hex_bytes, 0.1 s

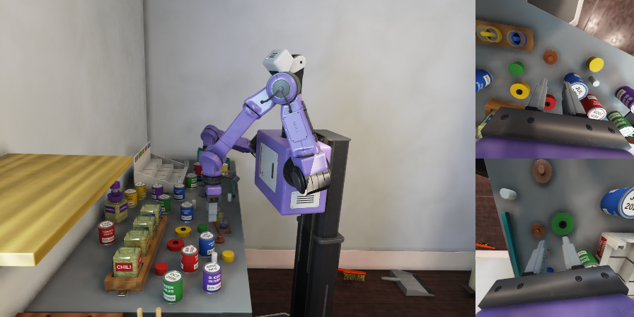R -123 531 1621, -1 100 -2, -97 -1 -25, 31. L -74 514 1116, 0 100 -1, 24 -1 -97, 32. Base. Camera 627, 1 26 97, 100 -4 0

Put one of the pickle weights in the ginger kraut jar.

73B79586A8027F2884AA48527CE898800800800AA2800800800
